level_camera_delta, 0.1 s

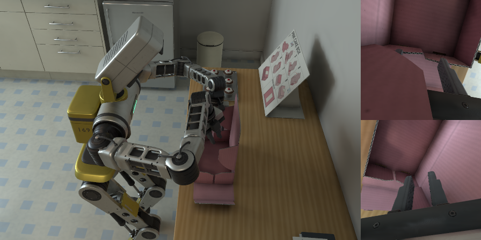R 131 955 920, 32 95 2, 75 -27 61, 25. L 144 1055 1082, -1 96 -27, -100 1 7, 60. Base. Camera 1140, -1 68 73, 100 1 0

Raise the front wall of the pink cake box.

R516487500491487491500 L499511501502500501502 B500500500
